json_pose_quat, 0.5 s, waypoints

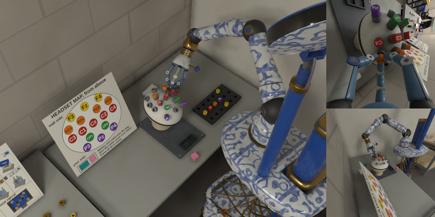R 543 139 959, -24 73 -64, 46 67 59, 15, tips 0 -16 146, 14 8 145, -13 8 146. Base. Camera -400 913 2331, 49 -37 -79, -61 -79 -1
{"arm": {"position": [0.543, 0.139, 0.959], "rotation": [0.207, -0.173, -0.889, -0.370], "gripper": 0.015, "thumb": [0.000, -0.016, 0.146], "index": [0.014, 0.008, 0.145], "middle": [-0.013, 0.008, 0.146]}, "base": [0.000, 0.000, 0.000]}

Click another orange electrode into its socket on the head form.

{"arm": {"position": [0.540, 0.147, 0.952], "gripper": 0.000, "thumb": [0.000, 0.000, 0.138], "index": [-0.004, -0.003, 0.134], "middle": [0.005, -0.003, 0.135]}, "base": [0.000, 0.000, -0.001]}
